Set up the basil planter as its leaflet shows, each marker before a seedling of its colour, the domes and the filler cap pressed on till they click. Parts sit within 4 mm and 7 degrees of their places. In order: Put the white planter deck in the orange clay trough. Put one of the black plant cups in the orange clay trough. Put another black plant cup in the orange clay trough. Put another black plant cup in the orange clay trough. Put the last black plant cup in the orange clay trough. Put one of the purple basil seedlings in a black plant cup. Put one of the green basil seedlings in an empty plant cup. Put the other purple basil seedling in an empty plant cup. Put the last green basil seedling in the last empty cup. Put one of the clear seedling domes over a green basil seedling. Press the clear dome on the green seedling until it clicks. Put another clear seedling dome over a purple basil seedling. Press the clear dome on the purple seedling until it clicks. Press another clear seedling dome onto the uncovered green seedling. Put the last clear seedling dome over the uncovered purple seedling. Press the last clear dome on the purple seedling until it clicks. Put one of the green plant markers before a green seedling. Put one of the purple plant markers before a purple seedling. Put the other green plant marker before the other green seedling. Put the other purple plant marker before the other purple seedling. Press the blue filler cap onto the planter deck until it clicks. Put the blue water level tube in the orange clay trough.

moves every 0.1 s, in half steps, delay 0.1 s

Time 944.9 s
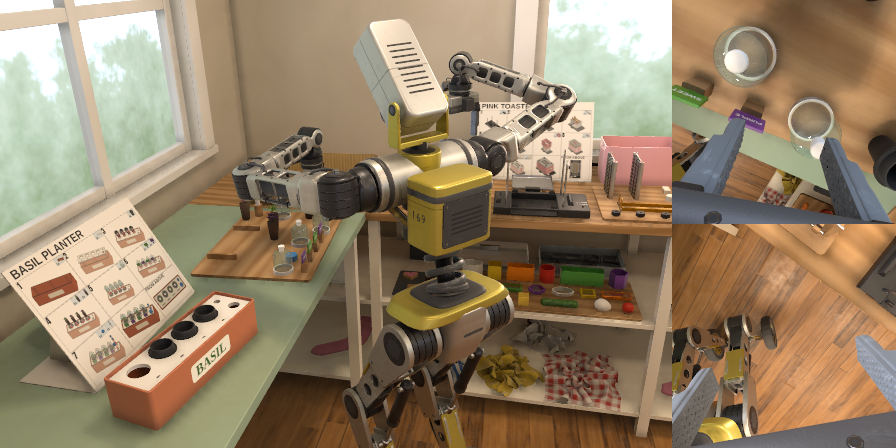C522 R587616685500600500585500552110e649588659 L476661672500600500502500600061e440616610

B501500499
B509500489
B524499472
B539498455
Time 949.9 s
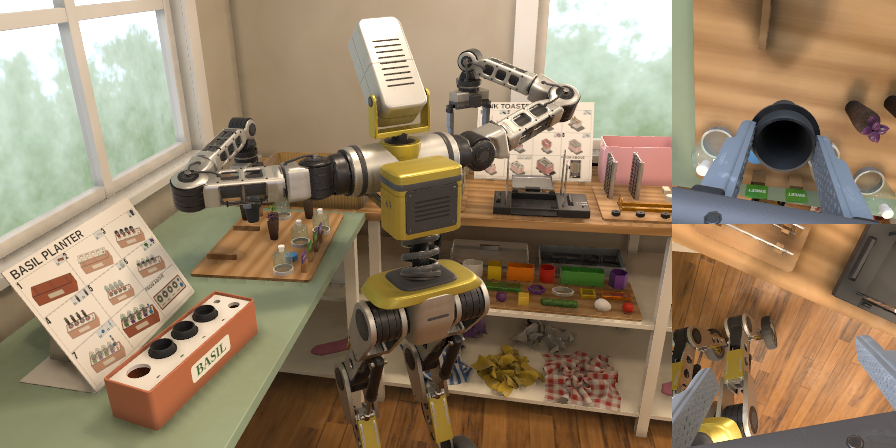C522 R596616697500600500594500535110e652588660 L432645642501600501529499596045e410609575

L449500405498504502500
L452500403
L456502402498502500500
L458502401500502500500
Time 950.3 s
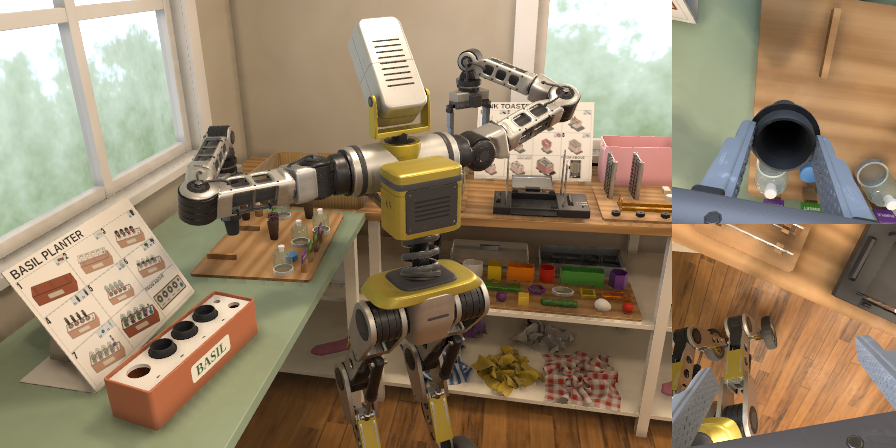C522 R596616697500600500594500535110e652588660 L422645623500600501531499595045e421607550

L461500399500504500500e580480424
L463500400e584462433
L463498400e580470446
L465498398500504502500e573494455
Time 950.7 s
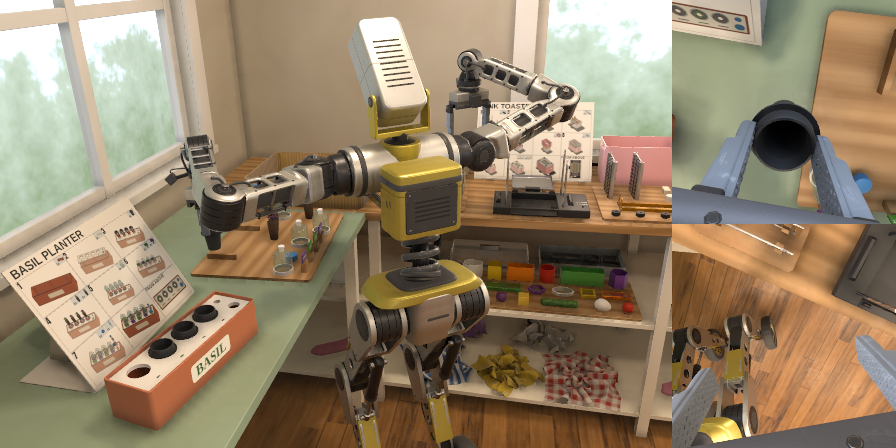C522 R596616697500600500594500535110e652588660 L412645599501600501533499594045e438603533

L470500395
L472500395498504500500
L474500396
L476500394
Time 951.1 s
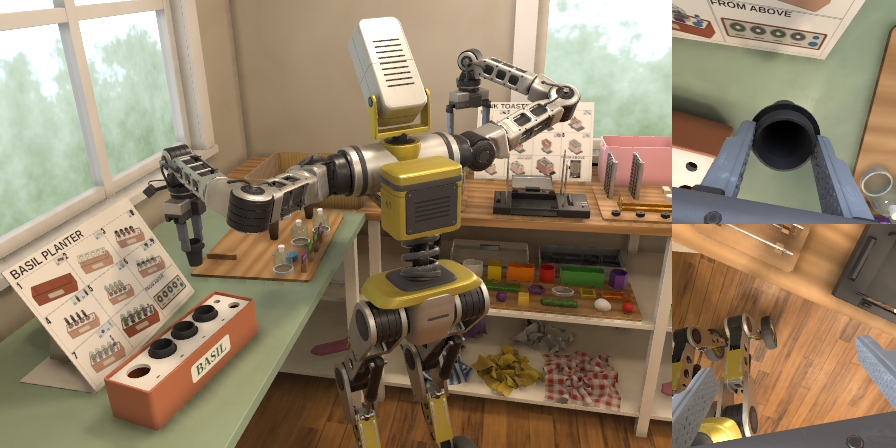C522 R596616697500600500594500535110e652588660 L405645576501600501535499594045e453603525

L479500393500502502500e538522486
L481500393500504502500e521562488
L482500394498504500500e507588497
L486500395498504500500e499580504
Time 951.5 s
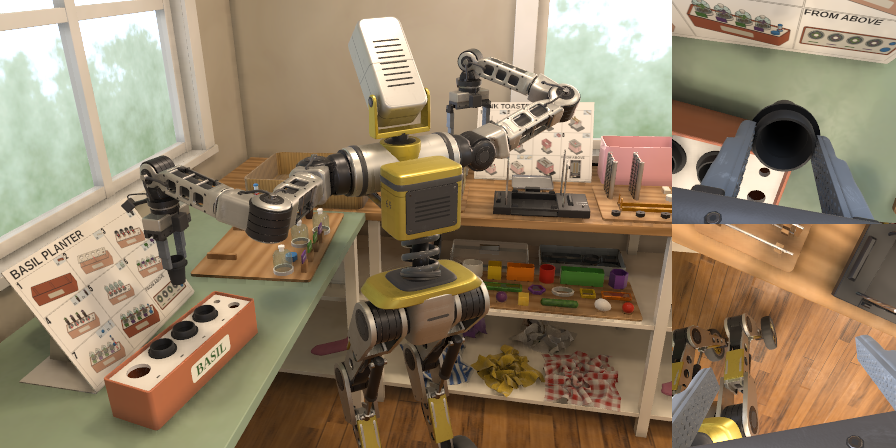C522 R596616697500600500594500535110e652588660 L400645553500600501537499593045e462609521

L487500403e497548505
L491500439
hold
hold
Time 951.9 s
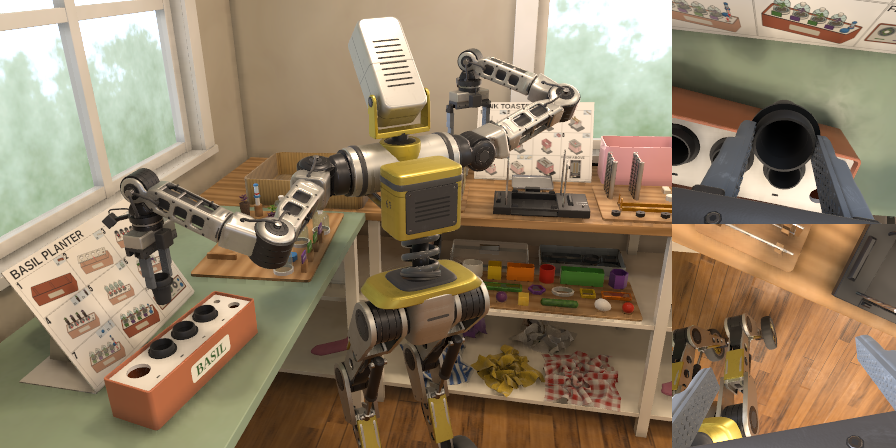C522 R596616697500600500594500535110e652588660 L397645534501600501539499592045e461620522

hold
hold
L490496488e496484499
L480492471e497460497
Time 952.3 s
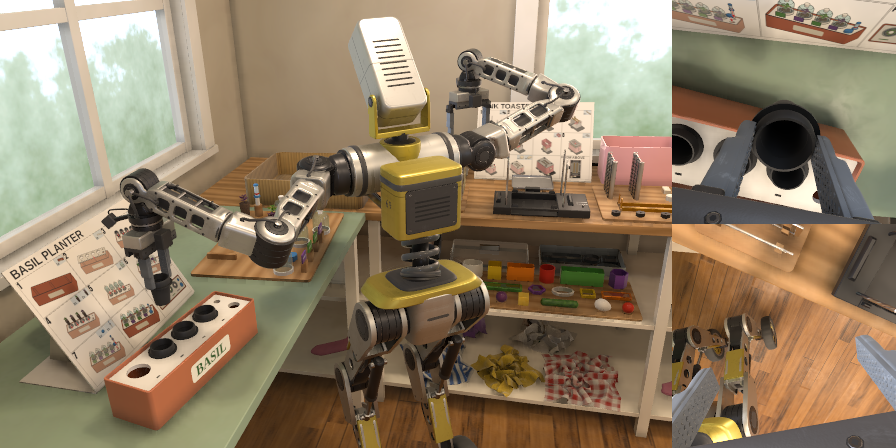C522 R596616697500600500594500535110e652588660 L397645534500600500539500592045e461620522

L467494444500502500500e492442498
L459496417e479452504
L465498400498502502500
L477502392498504502500
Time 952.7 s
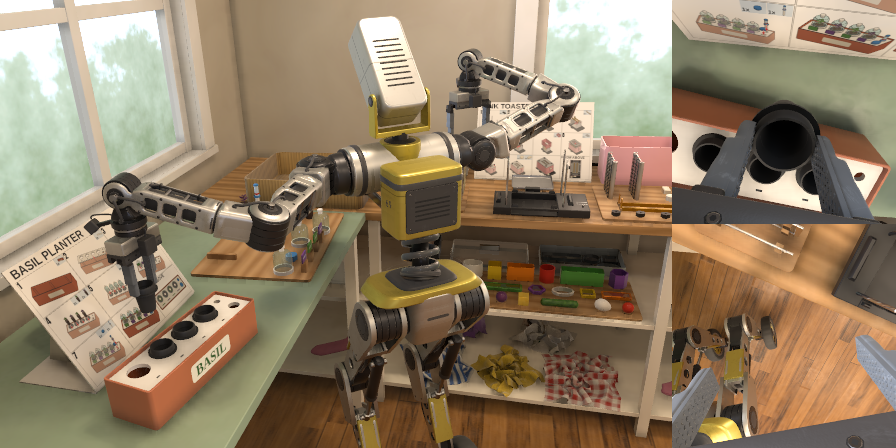C522 R596616697500600500594500535110e652588660 L390644522501600501540499592045e459610522

L497506391
L515506393498502502500
L535508397498502502500
L545512408
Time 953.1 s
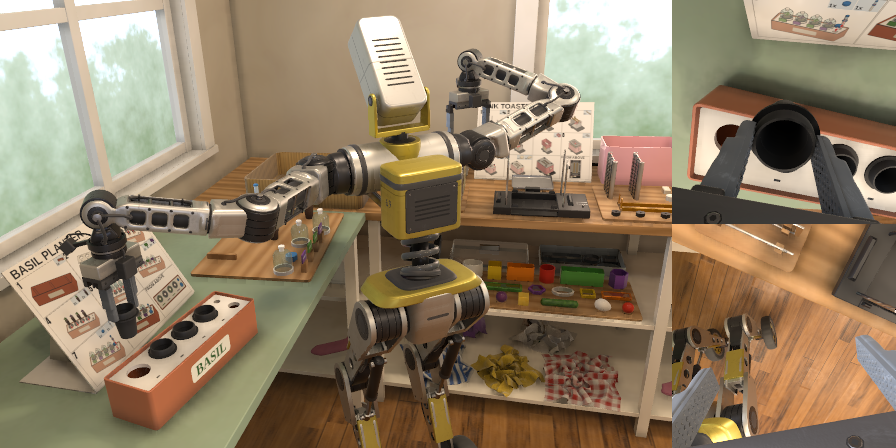C522 R596616697500600500594500535110e652588660 L389645499501600500541499591045e454606524

L539516433500502500500
L527516461
L514510485
hold
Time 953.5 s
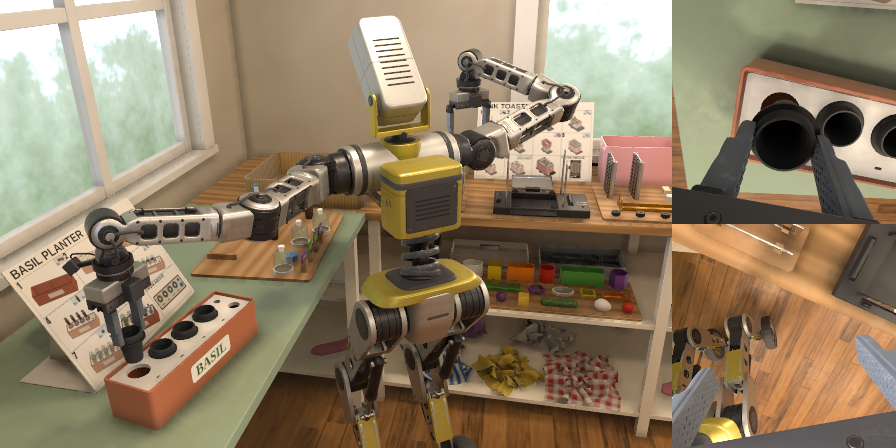C522 R596616697500600500594500535110e652588660 L396648484500600500543500590045e455606523

L500500500
hold
L500502500
L500512500
L500526500
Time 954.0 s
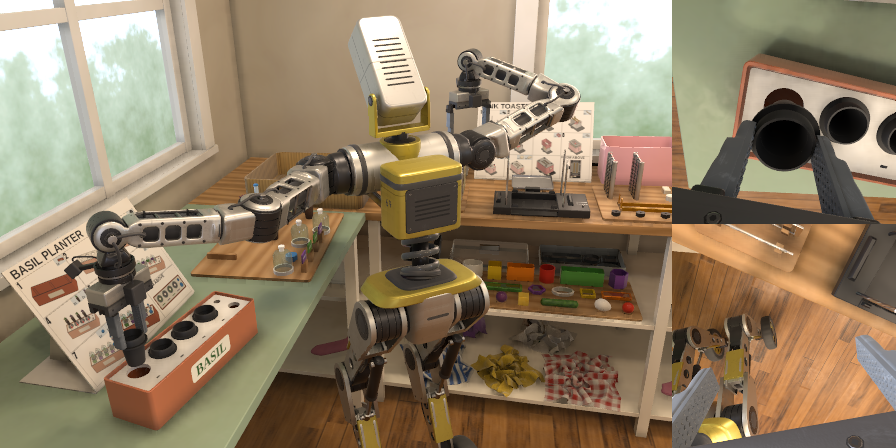C522 R596616697500600500594500535110e652588660 L397648484500600500543500590045e456607523

L498542500
L498552500
L500550500
L500542500
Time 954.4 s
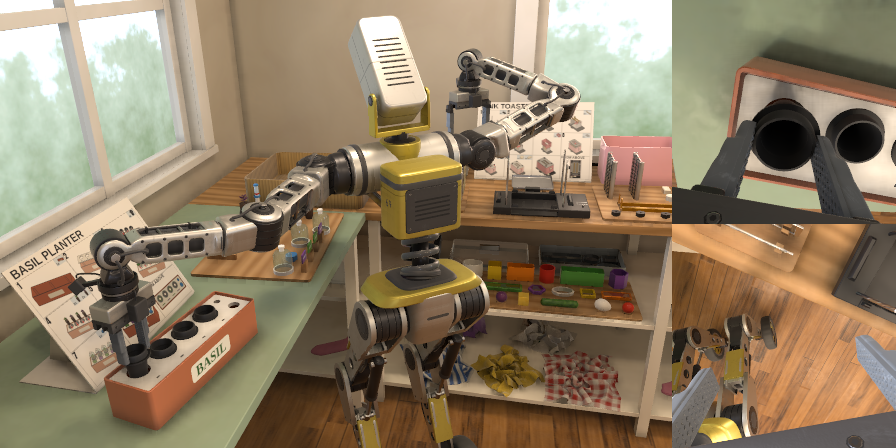C522 R596616697500600500594500535110e652588660 L397658483500600500543500590045e456611523

L500532500
L500524500
L502512500
hold
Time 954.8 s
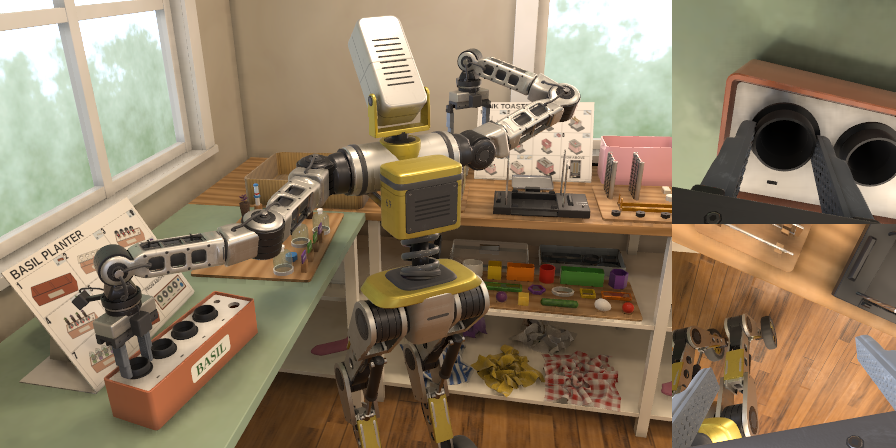C522 R596616697500600500594500535110e652588660 L397665484500600500543500590045e457616523

hold
hold
L500500500500500500513
hold
hold
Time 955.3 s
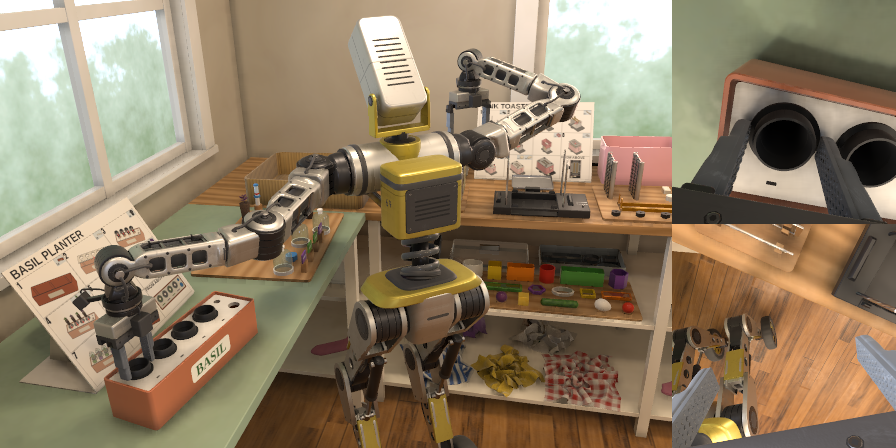C522 R596616697500600500594500535110e652588660 L397665484500600500543500590058e457616523

hold
L498492500
L498476502
L489466522
L475468556
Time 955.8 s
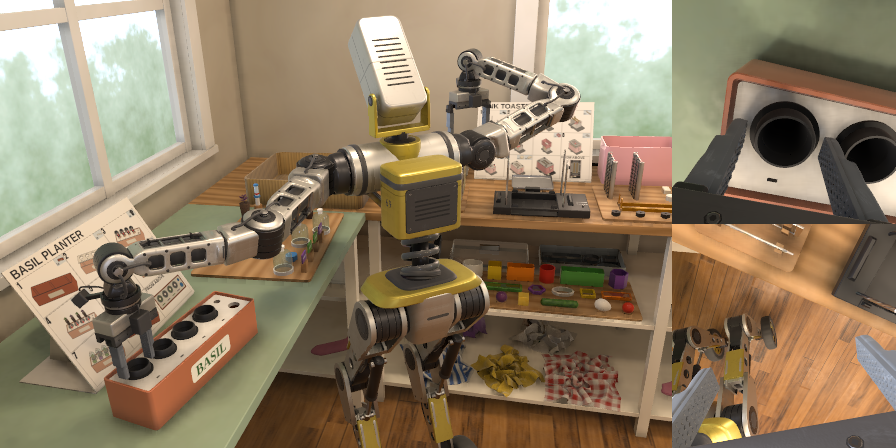C522 R596616697500600500594500535110e652588660 L397663484500600500543500590058e457615523

L463476582500498500500e506498499
L463486594500496500500e504498499
L468494599e498508502
L475496605500498500500e498514502
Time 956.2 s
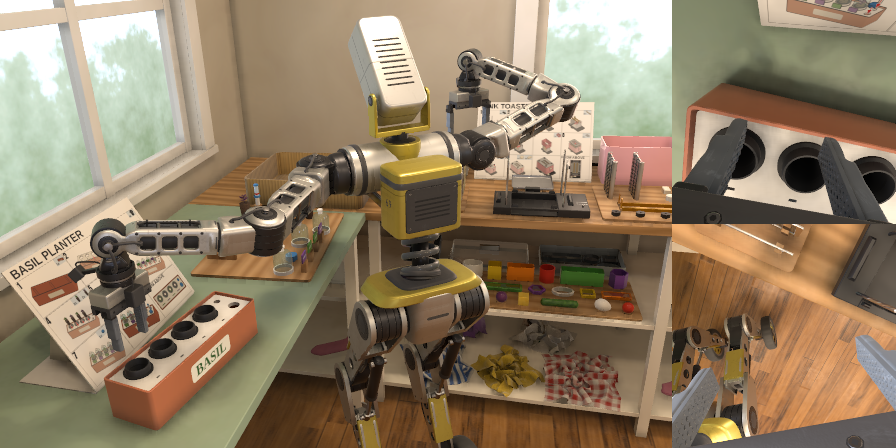C522 R596616697500600500594500535110e652588660 L390657499500600499541501591058e458614523

L481498606500498500497
L491500607502496498500
L497498608
L503498607502498500500e493500503
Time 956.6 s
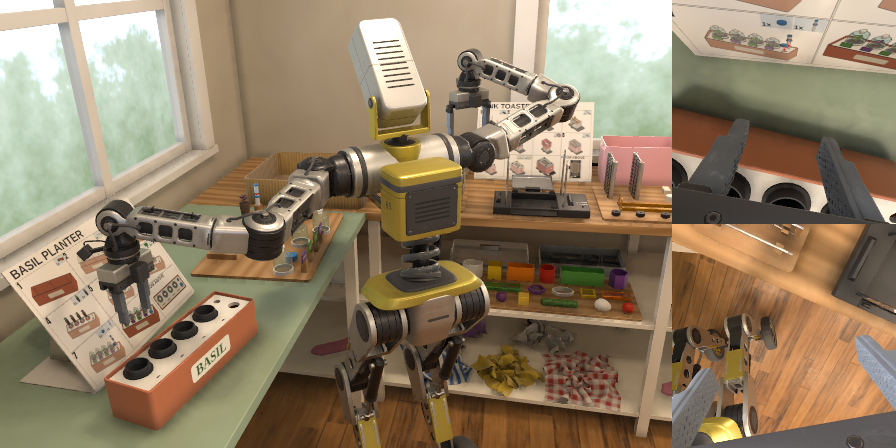C522 R596616697500600500594500535110e652588660 L386657522500600499539501592055e457616523

L507498608500498500500e496486501
L509500608500496500500
L507500608e478482507
L507498606502498498500e469476512
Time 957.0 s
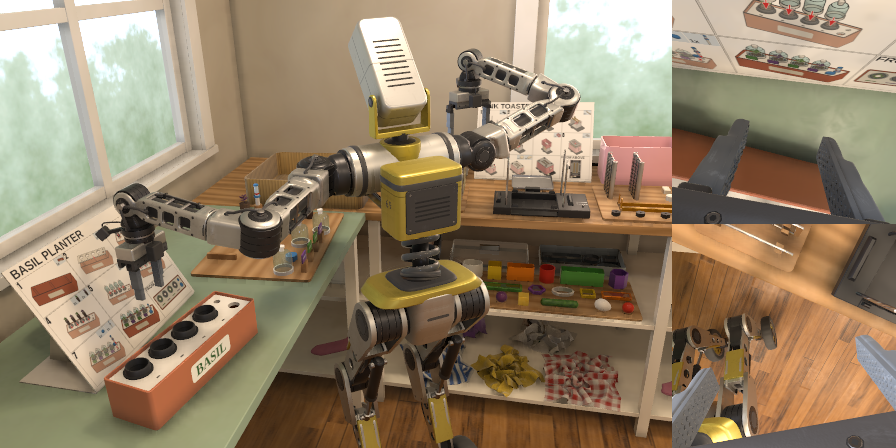C522 R596616697500600500594500535110e652588660 L388656546500600499537501593055e455615524

L509498606502498498500
L509498608502496500500
L509498608502496500497
L511498607
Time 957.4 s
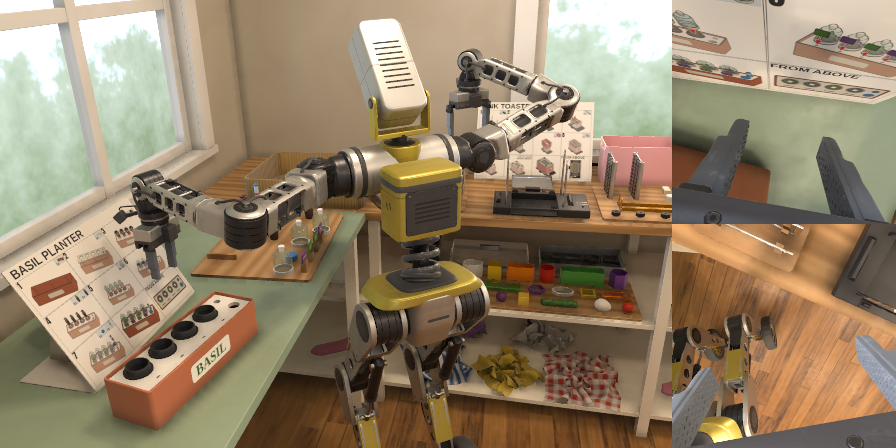C522 R596616697500600500594500535110e652588660 L390656569500600499535501594055e447612527

L511498607500498500500
L512500605500496500500e439500544
L514500605e438502550
L514498605502498500500e438500556
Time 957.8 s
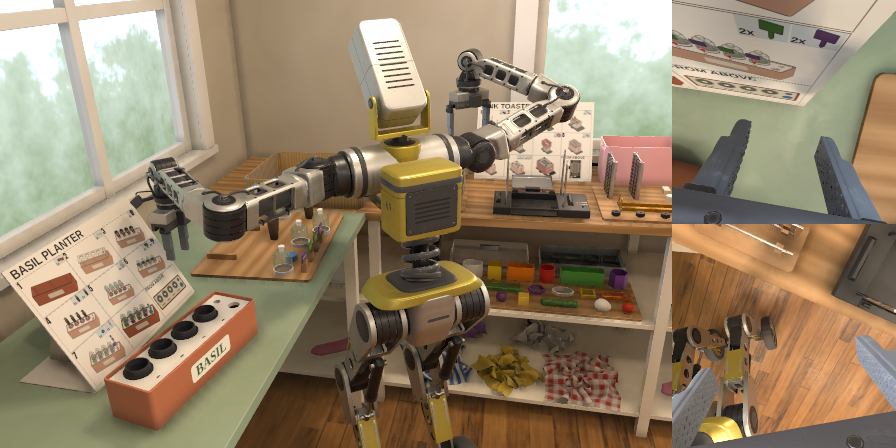C522 R596616697500600500594500535110e652588660 L392655590500600499534501594052e435611535

L513498607502498500500e439498564
L513498607500496500500e441498571
L514498605e444498578
L516498606502498500500
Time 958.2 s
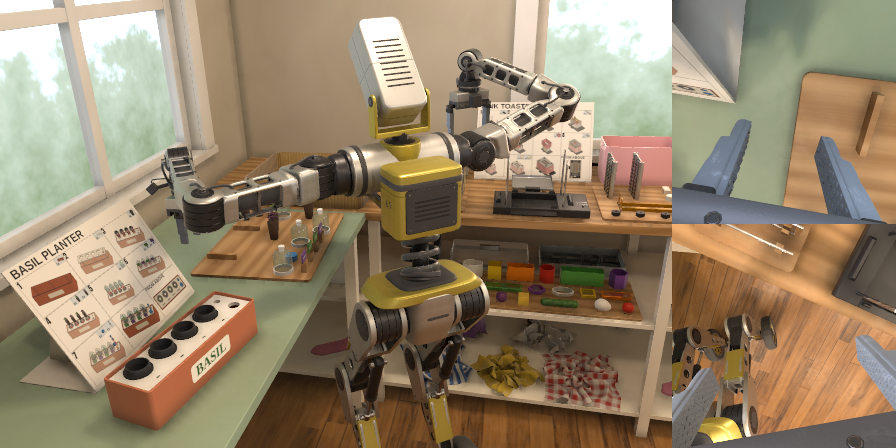C522 R596616697500600500594500535110e652588660 L396655616500600499531501595052e422610550

L516498606502498500497
L518498606500496498500
L518500606
L518500606502498500500
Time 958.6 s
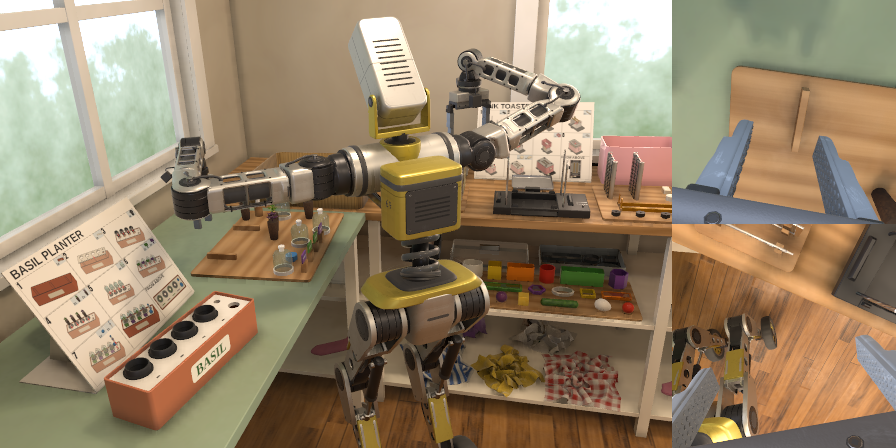C522 R596616697500600500594500535110e652588660 L399655636500600499530501596049e412610569

L518498604502498502500
L518498604502496500500
L518498604
Re500500500 L520498605500498500500e506492602
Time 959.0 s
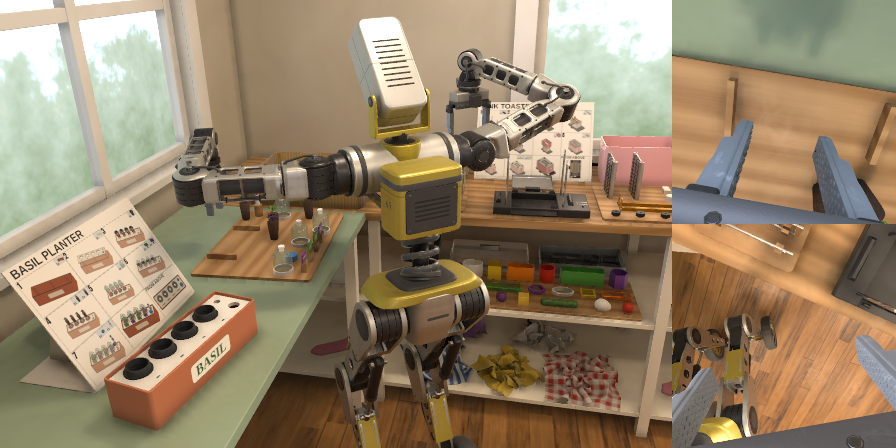C522 R596616697500600500594500535110e652588660 L404654662500600499527500596049e408610591

L522498605500498502500
L519498607502498502500
L520500605502496500500
L522500605
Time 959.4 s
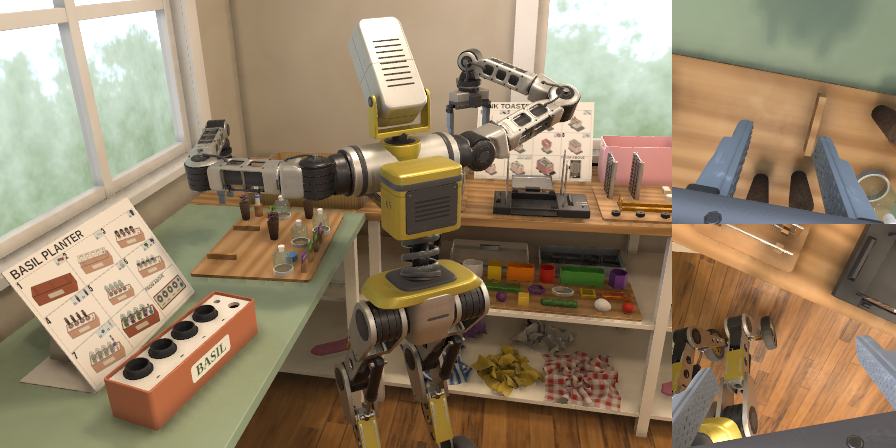C522 R596616697500600500594500535110e652588660 L408654685500600499525501597049e411609614

L522504603502498500500
L521510601502498500500
L517514582502498502497
L511518554
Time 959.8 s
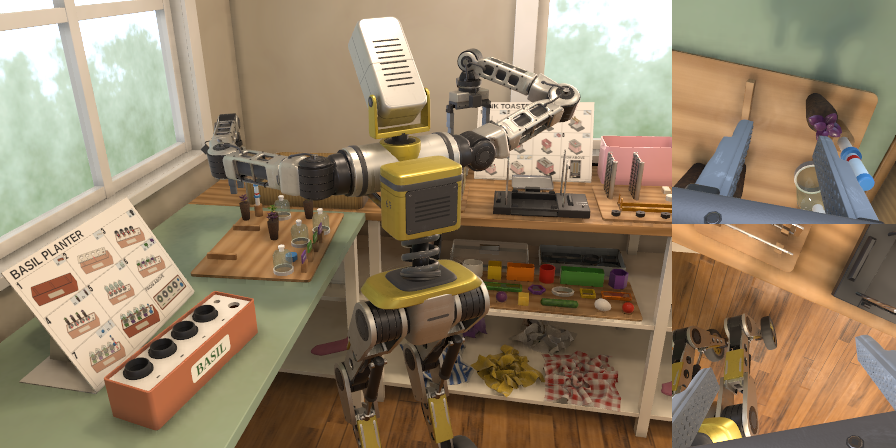C522 R596616697500600500594500535110e652588660 L413655707501600499523500597049e422609637

L502516527
hold
L500502502500500500500
hold
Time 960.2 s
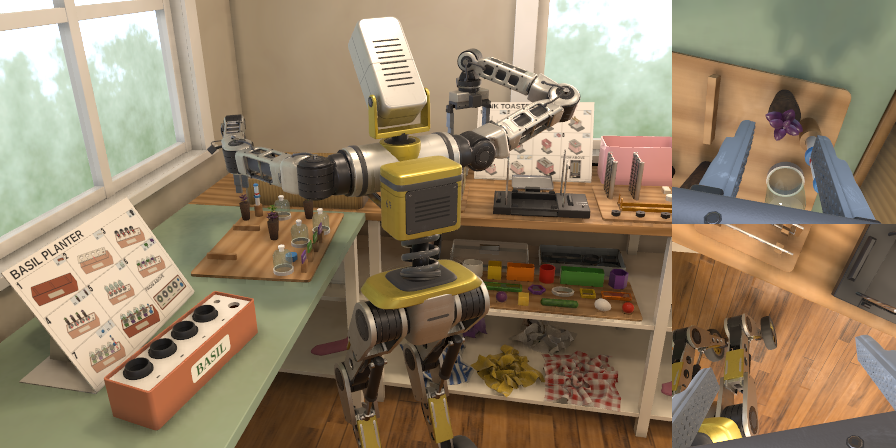C522 R596616697500600500594500535110e652588660 L415658715500600500522500597046e429609645

hold
hold
hold
L500512500
L500526500502498500500
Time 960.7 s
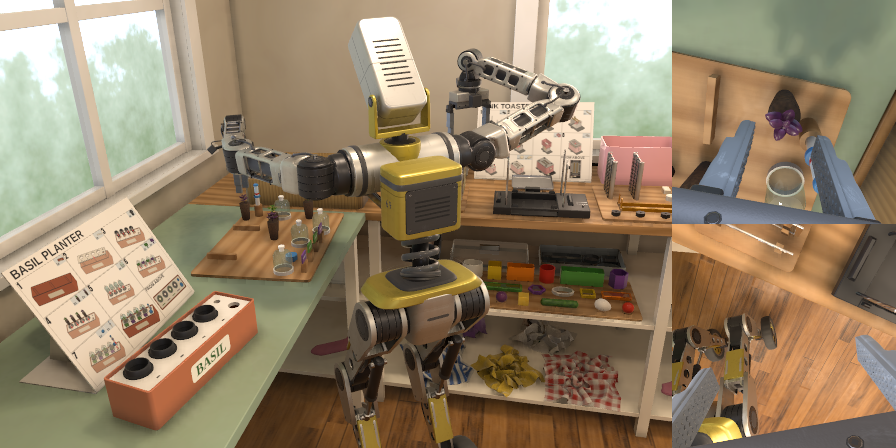C522 R596616697500600500594500535110e652588660 L415658715500600500522500597046e429609645

L500544500
L500552500e497518495
L500546500
L500532500
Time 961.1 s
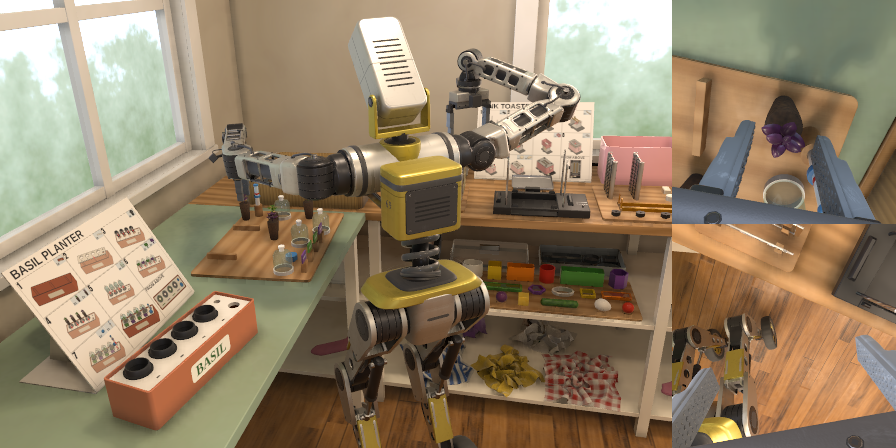C522 R596616697500600500594500535110e652588660 L415667715500600500522500598046e428613644

L500518500
hold
hold
hold
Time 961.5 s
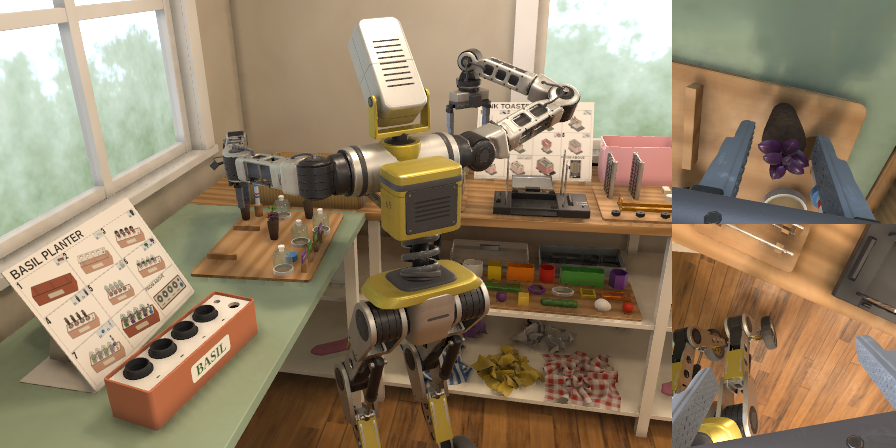C522 R596616697500600500594500535110e652588660 L415671715500600500521500598046e428615644

hold
L500498500500500500480
hold
hold
hold
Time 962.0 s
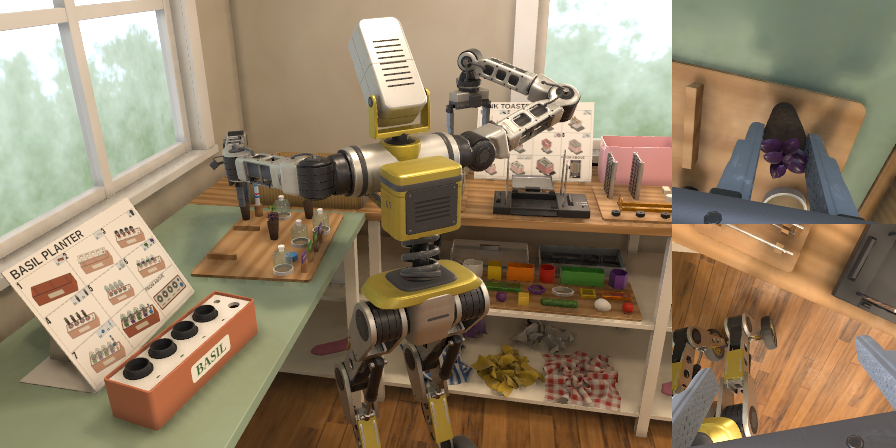C522 R596616697500600500594500535110e652588660 L415671715500600500522500598032e428615644

L499492496
L498478491498500500494
L492466470498502500500
L487462438500506500500
L481464410500506500500
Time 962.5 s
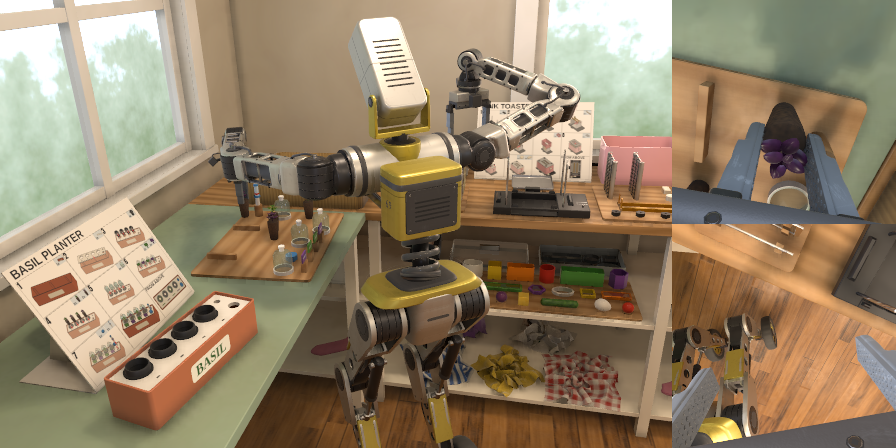C522 R596616697500600500594500535110e652588660 L415667712500600500522500598032e426613641

L480468397500508498500
L480474395498508498500e451488395
L481478393498508498500
L479480393498508500500
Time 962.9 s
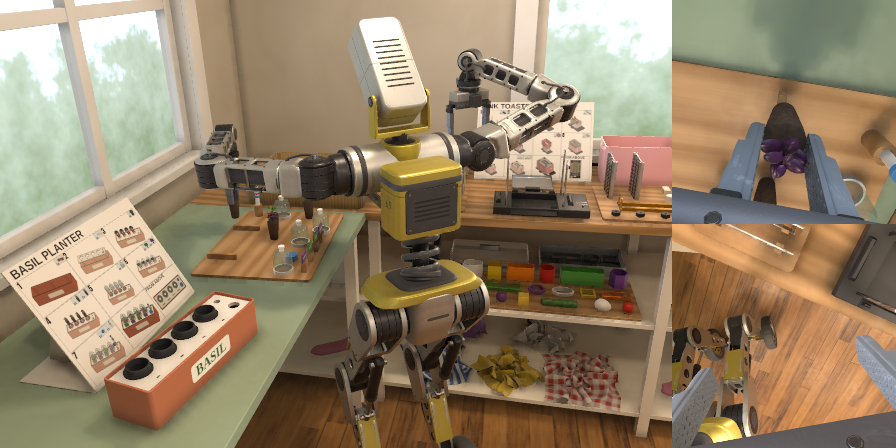C522 R596616697500600500594500535110e652588660 L411660694500600501527499596032e413611619

L479482391498508500500
L479482391498508498500
L479482393498508498500
L479484393498508500500
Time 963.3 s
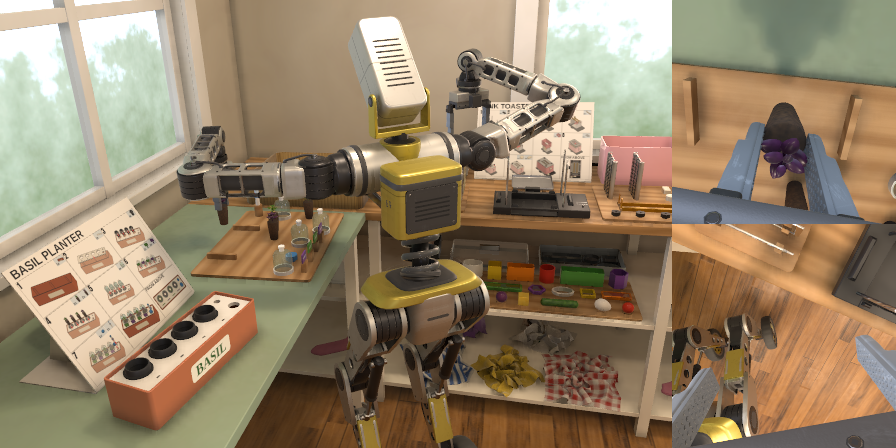C522 R596616697500600500594500535110e652588660 L405655668500600500533500594032e408610597

L479484393498508500500
L479482393500508500500
L479482393500508500500
L481482393498508500500
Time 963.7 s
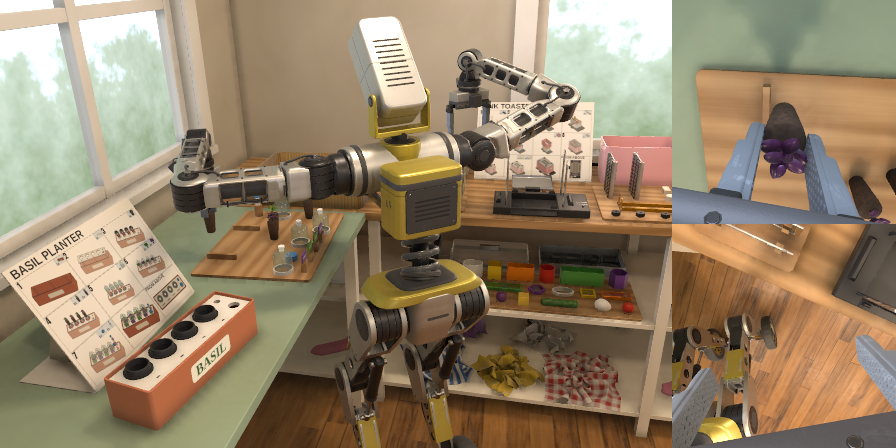C522 R596616697500600500594500535110e652588660 L400652645500600500539500592032e410609574

L480484395498508500500e533504417
L478482395498508500500e538508422
L479482393498508498500e545508428
Re500500500 L481484393500508498500e548494429
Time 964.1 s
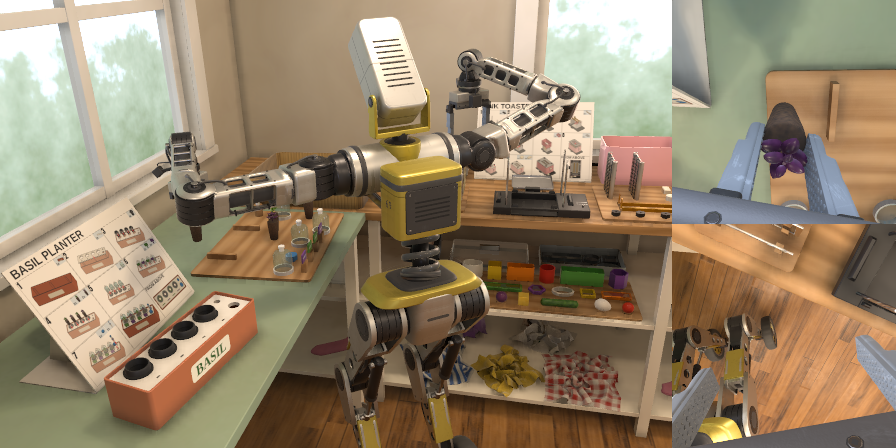C522 R596616697500600500594500535110e652588660 L396648622500600500544500590032e418610555

L478484395500508500500e556476430
L478482395498506502500e559460437
L478482395498506500500e562454444
L478482395500508500500e559452456
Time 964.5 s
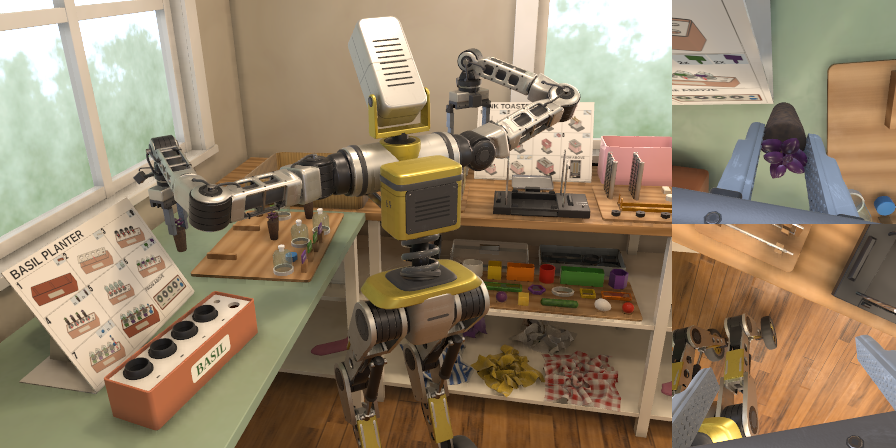C522 R596616697500600500594500535110e652588660 L391644599500600500550500587032e430606540

L478482395500508500500e555460463
L478484395500508502500
L479488393500508502500
L478496395498508500500
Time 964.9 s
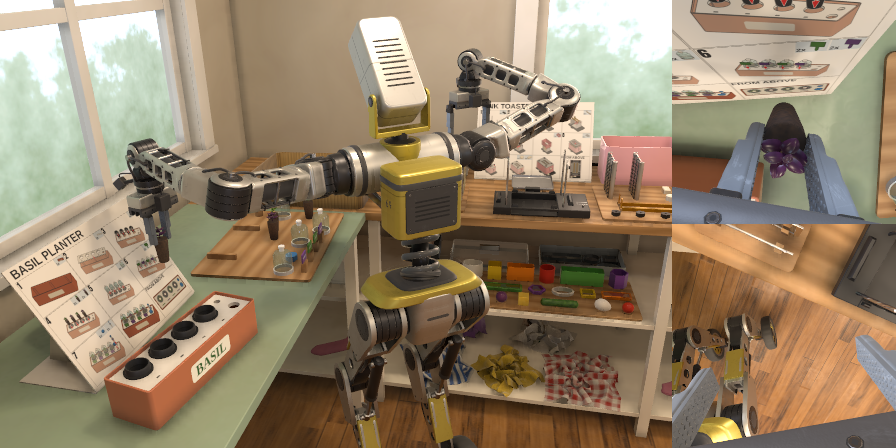C522 R596616697500600500594500535110e652588660 L386640576500600500555500584032e442598532

L480506397498508500500
L483518418498506500500
L490526451
L495524478500502500500
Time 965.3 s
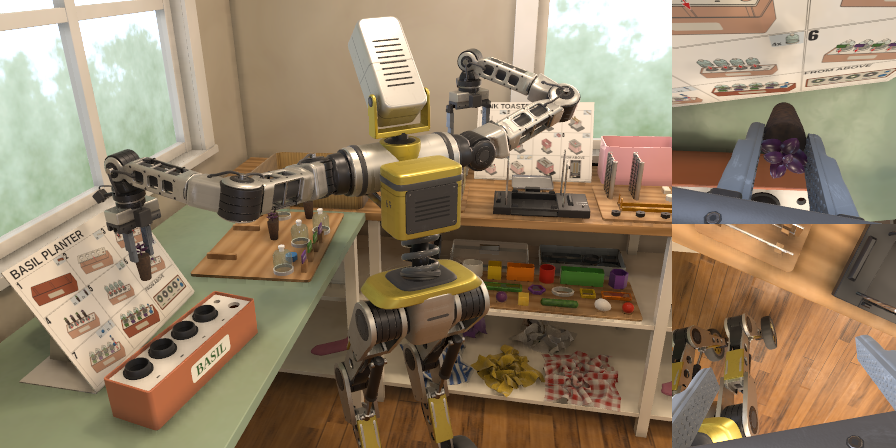C522 R596616697500600500594500535110e652588660 L382641554501600500559500581032e447598528

hold
hold
hold
B495500505
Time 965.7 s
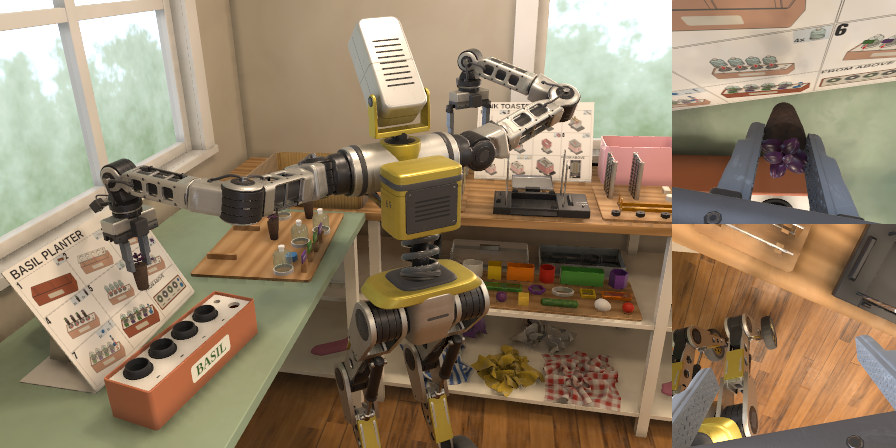C522 R596616697500600500594500535110e652588660 L381644551501600500560500580032e448599528

B483500519
L501500496 B467499536
B456498549
R501498496 L503500495 B452498553
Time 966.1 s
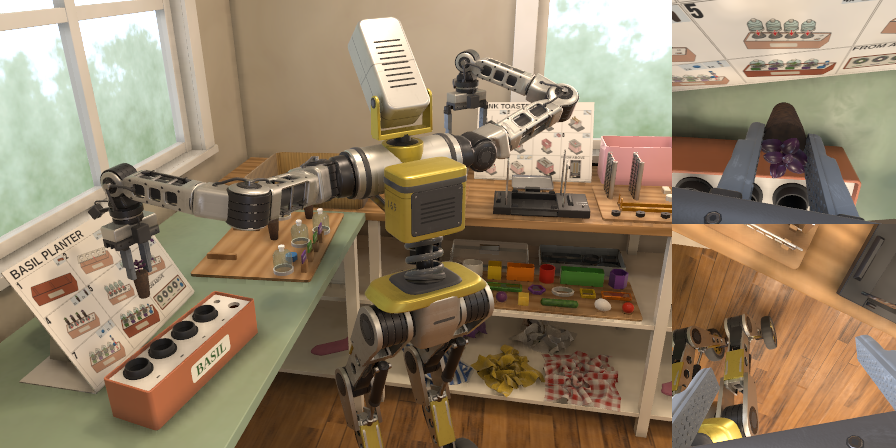C522 R593616694500600500592500540110e651588659 L386644537501600499555500583032e454599516

B458498548
B471499533
B488499515
L496500507
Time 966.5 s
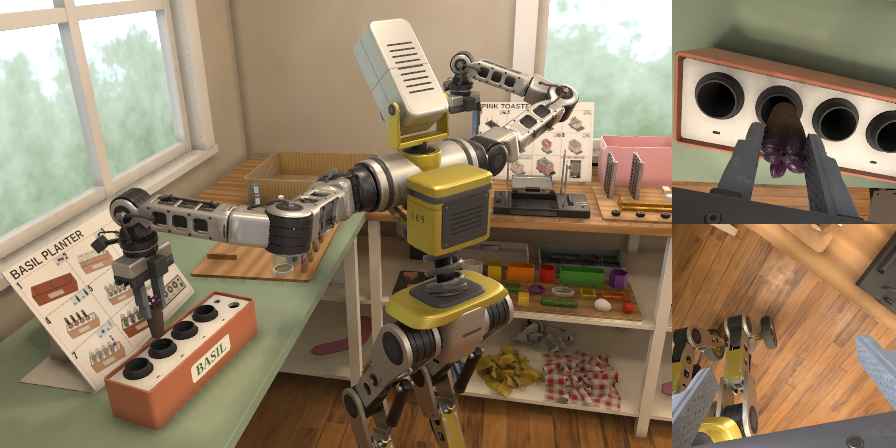C522 R587616683500600500585500552110e649587658 L405644499500600501543499590032e475600489

R499502504
hold
hold
hold
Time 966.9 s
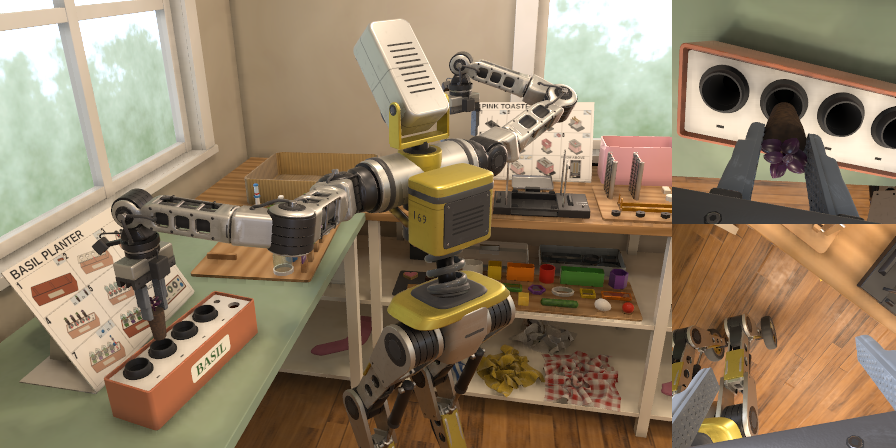C522 R587616684500600500585500553110e649588659 L405644499501600500543500590032e475599489

hold
L500514500
L500528502
L498544502
